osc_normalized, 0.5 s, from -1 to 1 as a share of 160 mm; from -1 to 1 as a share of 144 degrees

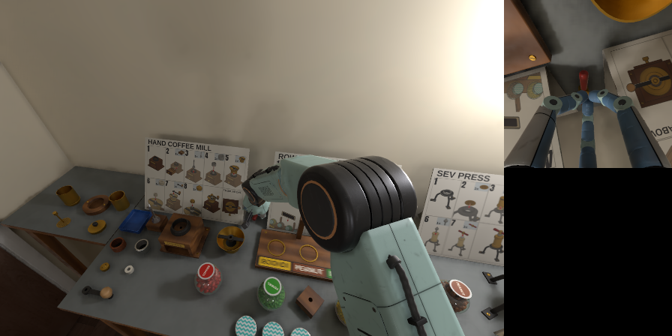R 579 313 62, 41 10 -91, 61 71 35, 3, tips 0 -9 147, 8 5 146, -9 5 146. Base. Camera 56 226 707, 76 15 -64, 19 -98 0

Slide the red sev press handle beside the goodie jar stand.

[0.032, -0.017, -0.173, -0.004, 0.000, 0.000, 0.96, 0.000, 0.000, 0.000, 0.000, 0.000, 0.000, 0.000, 0.000, 0.000, 0.000, 0.000, 0.000]
